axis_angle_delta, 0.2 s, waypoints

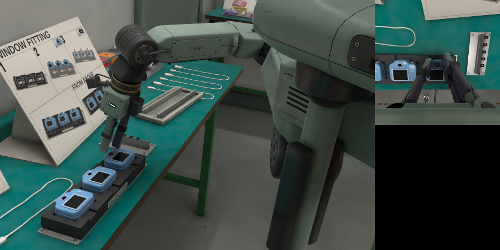R 596 223 83, 22 16 -96, 63 -77 1, 26. Base. Camera -213 547 556, 75 -50 -44, -52 -85 7

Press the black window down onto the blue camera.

position: 0.5 0.4 0.4; rotation: 0.67 -0.75 0.00 6.7
base: 0.0 0.0 0.0
